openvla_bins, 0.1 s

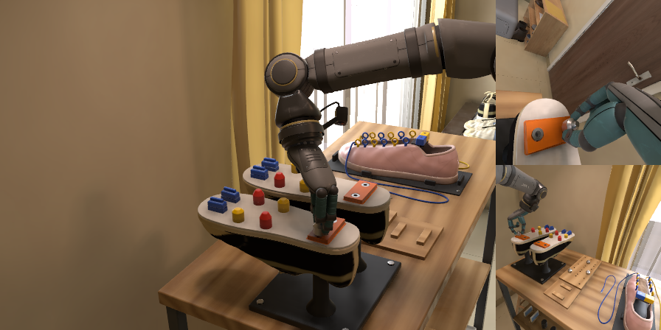R 106 84 827, 6 91 42, 19 40 -89, 8, tips 12 24 104, 14 52 105, 5 37 57. Base. Camera 612, -6 -91 -42

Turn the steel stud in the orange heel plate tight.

128 128 128 130 166 145 0 128 128 128 128 128 128 128 128 127 128 128 128
